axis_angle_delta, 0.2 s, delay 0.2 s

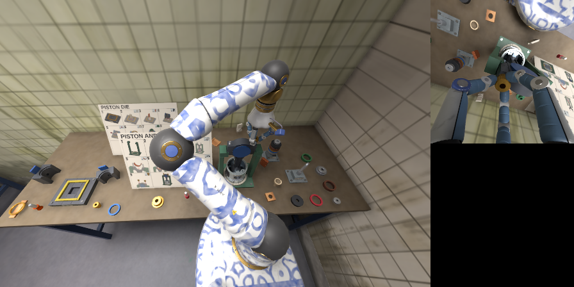R 382 -47 317, -2 -1 -100, 16 99 -1, 21, tips 0 -18 144, 20 4 144, -11 12 143. Base. Camera 17 144 752, 63 -5 -78, -8 -100 0

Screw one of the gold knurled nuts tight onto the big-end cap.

position: -0.1 0.0 0.1; rotation: -0.01 0.00 -1.00 3.3; gripper: 0.5; thumb: 0.1 1.7 -0.9; index: -3.2 0.1 -1.6; middle: 1.3 -2.2 -1.3
base: 0.0 0.0 0.0
